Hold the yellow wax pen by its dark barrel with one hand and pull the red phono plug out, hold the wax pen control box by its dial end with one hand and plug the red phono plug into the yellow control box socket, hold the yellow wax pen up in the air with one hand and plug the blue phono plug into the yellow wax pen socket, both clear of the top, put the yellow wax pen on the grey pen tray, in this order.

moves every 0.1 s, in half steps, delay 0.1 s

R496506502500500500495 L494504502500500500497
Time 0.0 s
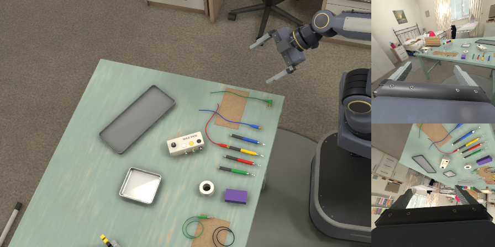C560 R528809475420559488535530411110e631750445 L641805370407517466473532591110e730748439

R492512499502490498500 L484508499496500498500
R487528489505476492490 L464520505491502493491
R481542483509464485500 L441532510487506485500
R480550479513458483484 L421544516482510479488
R480552477515454483500 L411552517480510479500
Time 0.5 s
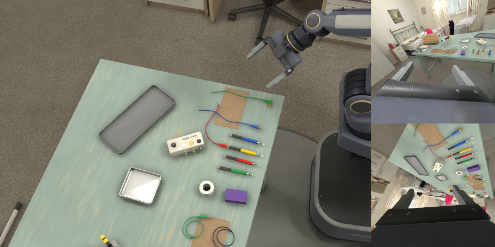C560 R525816471430567475556531424094e623746455 L631810371408523468480542589095e725747431

R482552477517452481493 L407556517480512477494
R485550481519454483500 L409552515480512477500
R487550483521456482494 L407550515480514477493
R487550483523456484500 L407550515480514479500
R487550483523456484494 L407550515483514481494
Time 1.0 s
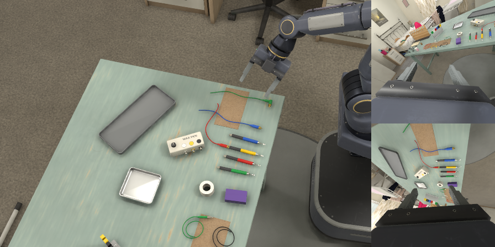C560 R523828466452580465584531455081e609743461 L611822374410535474498557582082e709746418

R487550485525456486500 L407548515483514481500
R487546487525458488493 L409544513483516481492
R489544487527458490500 L409542513485518483500
R489544489529458490493 L409540513485518485493
R487546489529456492500 L405538513485520485500
